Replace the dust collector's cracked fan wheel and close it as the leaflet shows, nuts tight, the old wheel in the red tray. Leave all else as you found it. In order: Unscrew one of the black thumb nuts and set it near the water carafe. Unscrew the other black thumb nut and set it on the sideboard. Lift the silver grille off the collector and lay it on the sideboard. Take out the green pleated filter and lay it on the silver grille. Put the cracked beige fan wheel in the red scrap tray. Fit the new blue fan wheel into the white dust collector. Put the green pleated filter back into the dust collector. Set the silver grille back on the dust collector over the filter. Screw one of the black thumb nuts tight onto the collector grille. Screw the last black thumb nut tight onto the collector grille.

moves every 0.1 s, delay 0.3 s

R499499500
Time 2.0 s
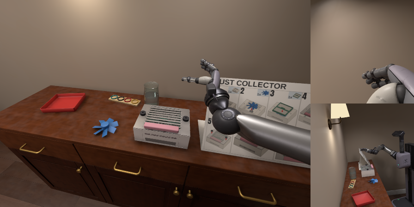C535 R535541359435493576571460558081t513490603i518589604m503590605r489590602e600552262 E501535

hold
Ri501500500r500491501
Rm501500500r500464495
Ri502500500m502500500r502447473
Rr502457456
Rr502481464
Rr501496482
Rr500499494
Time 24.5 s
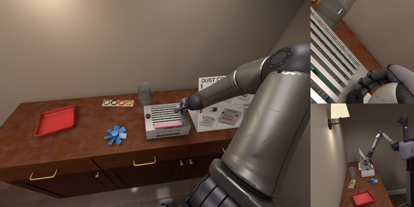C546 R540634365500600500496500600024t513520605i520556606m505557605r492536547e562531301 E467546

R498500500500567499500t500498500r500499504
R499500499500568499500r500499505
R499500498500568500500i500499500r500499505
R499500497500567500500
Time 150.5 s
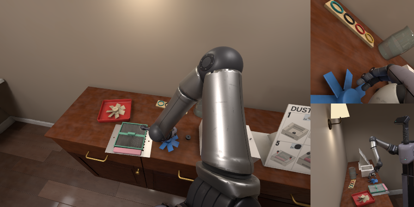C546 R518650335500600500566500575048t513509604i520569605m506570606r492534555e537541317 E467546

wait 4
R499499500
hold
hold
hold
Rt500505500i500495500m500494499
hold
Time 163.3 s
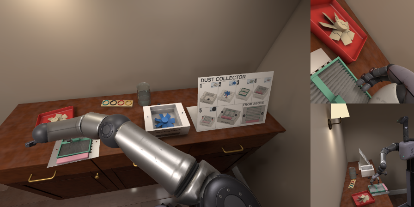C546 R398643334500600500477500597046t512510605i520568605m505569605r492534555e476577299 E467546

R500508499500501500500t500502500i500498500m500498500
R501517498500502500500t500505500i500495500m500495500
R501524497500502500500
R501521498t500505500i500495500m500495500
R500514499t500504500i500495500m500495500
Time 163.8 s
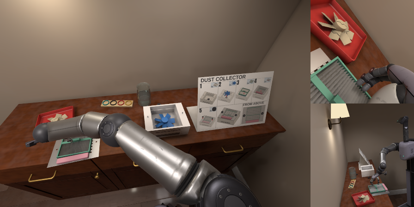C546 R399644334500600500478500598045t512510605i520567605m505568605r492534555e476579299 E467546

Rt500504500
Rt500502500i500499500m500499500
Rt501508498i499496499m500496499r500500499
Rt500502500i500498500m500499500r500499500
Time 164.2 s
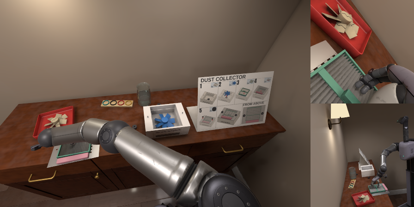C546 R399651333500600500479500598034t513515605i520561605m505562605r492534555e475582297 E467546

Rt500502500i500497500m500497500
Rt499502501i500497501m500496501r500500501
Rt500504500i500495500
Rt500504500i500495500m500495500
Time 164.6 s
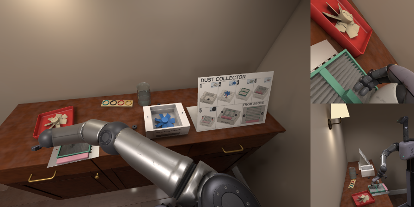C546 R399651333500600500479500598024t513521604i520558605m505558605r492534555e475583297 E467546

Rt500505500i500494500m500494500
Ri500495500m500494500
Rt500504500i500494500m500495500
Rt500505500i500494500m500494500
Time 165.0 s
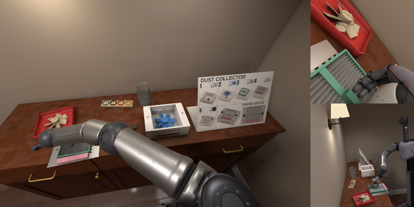C546 R399651333500600500479500598018t513523604i520553605m505554606r492534556e475583297 E467546

Rt500502499i500498499m500499499
Rt500507498i499497498m500497498r500500499
Rt501512496i499496497m500496497r500500497
Rt501513496i498494498m500495498
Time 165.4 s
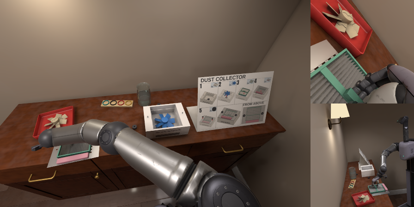C546 R399651333500600500479500598009t513526605i521548606m505548606r492534556e475583297 E467546

R500497499m500495497
R500487499m499494497r500500498
R500473499r500500498
R501456499r500500498
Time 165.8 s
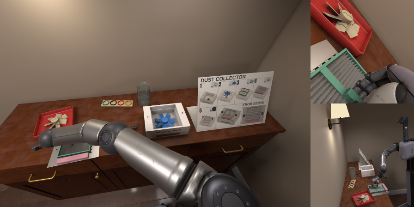C546 R399651333500600500479500598008t513528604i520548605m505548605r492534553e475583297 E467546

R503445499
R511440501m500495498r500500498
R521442504500501500500
R537454508
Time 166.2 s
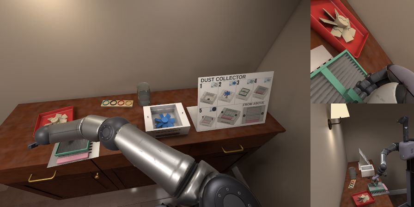C546 R399642333500600500479500598008t513528604i519548606m505548605r492534551e477574300 E467546

R550468511r500501498
R559483514
R563492515499501499500
R565498515
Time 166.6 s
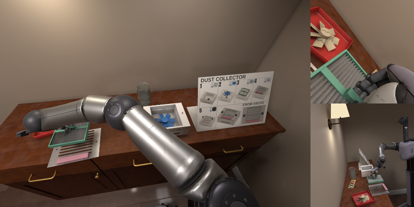C546 R407623335500600501480499598008t513528604i519548606m505548605r492534549e488559309 E467546

R565499514t501512496r500501499
R565500514500501500500
R564500514500502500500
R564500515
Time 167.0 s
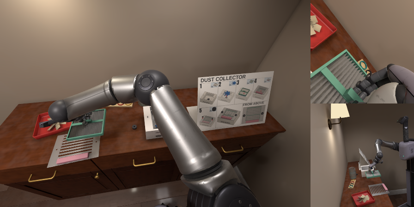C546 R425620340500600501481499598008t513528604i519548606m505548605r492535548e502552315 E467546

R564500515e561499506
R564500515e563503503
R564500514500501499500e563506499
R563499514
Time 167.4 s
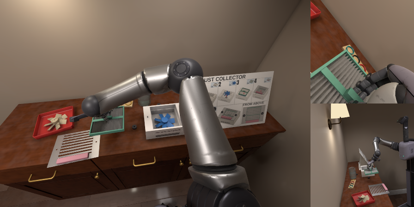C546 R448620346499600501482499598008t513528604i519548606m505548605r492536547e523547320 E467546

R563499514
R563499514500501499500
R563499514
R563499514500502500500
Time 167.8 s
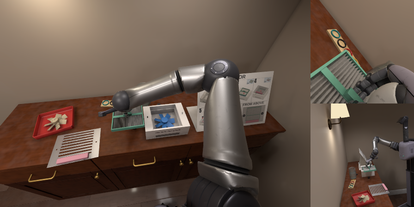C546 R473621352500600501483499599008t513528604i519548606m505548605r492536547e551550320 E467546

R562499514
R561501514
R556504513
R541513509500501499500
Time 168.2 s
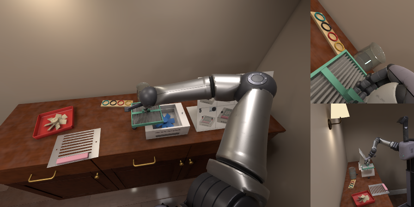C546 R495620358500600501484499599008t513528604i519548606m505548605r492536547e573559312 E467546

R523520504
R508517501
R501509500
hold
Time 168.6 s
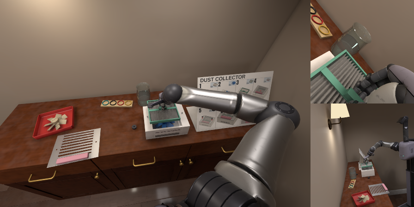C546 R513623362499600501485499599008t513528604i519548606m505548605r492536547e584574304 E467546

hold
hold
hold
hold
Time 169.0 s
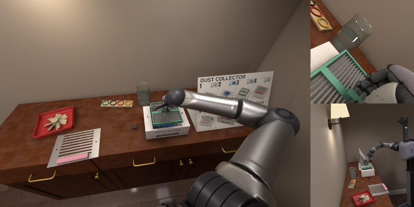C546 R514627363500600501486499599008t513528604i519548606m505548605r492536547e585575304 E467546

hold
R498499499
hold
hold
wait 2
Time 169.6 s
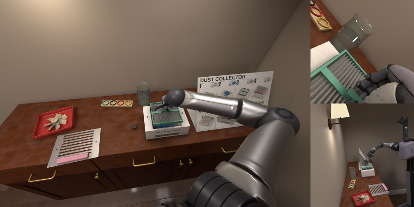C546 R514627363500600501486499599008t513528604i519548606m505548605r492536547e585575304 E467546

R499503498501499501500
R500507497501499502500
R500510497501499502500
R500509498
R499507499
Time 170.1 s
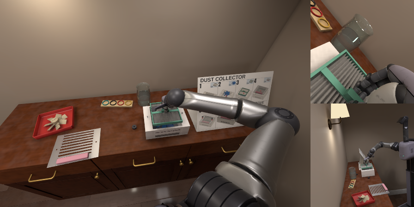C546 R514628362499600501485499599008t513528604i519548606m505548605r492536547e585576303 E467546

R499506499
R499506500
R499506499
R499504499
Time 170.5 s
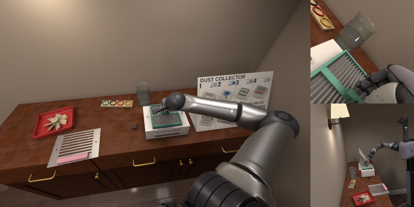C546 R514631362498600502485498599008t513528604i519548606m505548605r492536547e586577303 E467546

R499502499
hold
hold
Rt500511496i499493497
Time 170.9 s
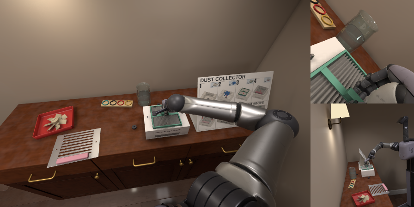C546 R514633362498600502485498599008t513528604i519548606m505548605r492536547e586577303 E467546

R499500500
R499507500
R500515499
R500518499
R500516499
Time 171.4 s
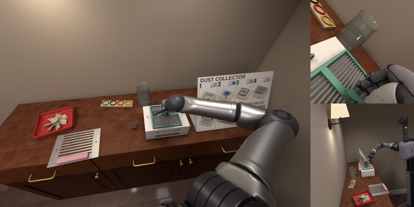C546 R514633362498600502485498599008t512528604i519548605m505548605r492536547e585576304 E467546

R499509499
hold
hold
hold
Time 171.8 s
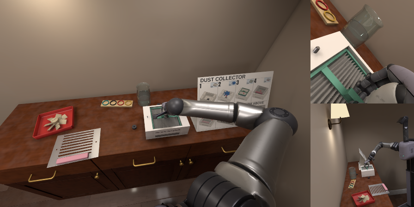C546 R514639362498600502485498599008t512528604i519548605m505548605r492536547e584575305 E467546

Rt501509498i500495499m500496499
Rt500503499i500498499m500499499
R499499500500501500500t500499500i500501500m500501500
Rt500498500i499502500m500502500
R499497500t500497500i499503500m500503500
R499494499t500496500i500504500m500504500
R499483499t500488500i500513500m500513500r500499504
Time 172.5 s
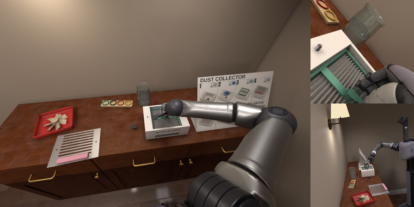C546 R514639362498600502485498599010t512526604i520549605m505549605r492536547e584575305 E467546

R496472498501500501500i500514500m500514500
R483467491508500503500i500511500r500500505
R467469482515500506500r500499505
R453477475521500508500e483478516
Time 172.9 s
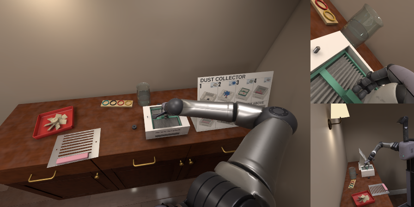C546 R514636362498600502486498599027t512519604i519558606m505558605r492535549e585576304 E467546

R444486471523499509500t501499500e467466528
R440494469520498510500r500500501e450463536
R438497468516498512500e438468538
R437498469510497512500e434477535
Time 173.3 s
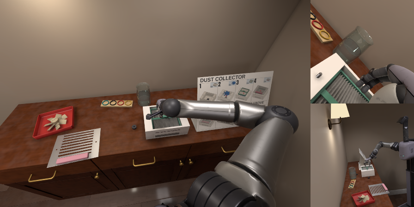C546 R503626357491598520487479597039t512513604i519565606m505565605r492534554e580569309 E467546

R438499470505497512500
R438500470501496512500
R439501470500496512500
R439500470500496511500
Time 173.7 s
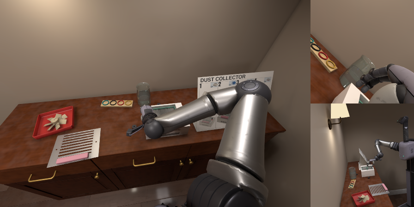C546 R482625347478590537488460591040t513513604i519565606m505565605r492534555e558560321 E467546

R440500471500497511500e440508508
R440500471500497511500e443511504
R440500471500496511500e443513499
R439500471499496508500e444512495
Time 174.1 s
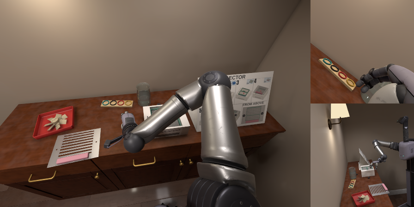C546 R463625338466587536490458590040t513513604i519565606m505565605r492534555e540559325 E467546

R439500471497496505500
R438500472493497496500
R439501474489498488500
R443501476486499480500e450501478
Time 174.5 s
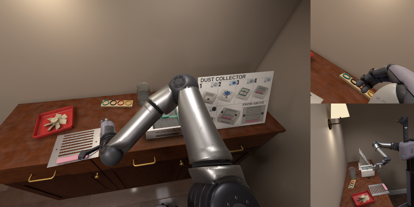C546 R439625326453582534491458590040t513513604i519565606m505565605r492534555e515564324 E467546

R449503478484499475500
R453507481483499473500
R457516482482498473500
R466531486486499479500
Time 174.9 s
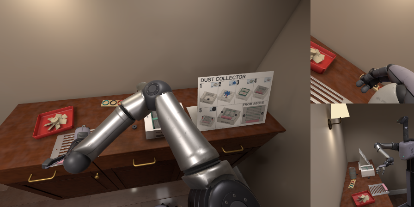C546 R418626318466592522484472595040t513513604i519565606m505565605r492534555e497565317 E467546

R478545490490499485500
R489547495
R497539499
R500524500500500500500
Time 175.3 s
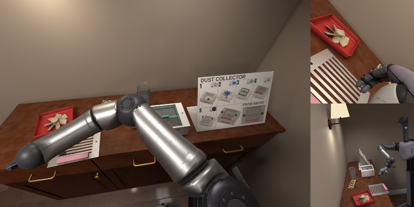C546 R405634311496600503478496597040t513513604i519565606m505565605r492534555e482572306 E467546

hold
hold
hold
hold
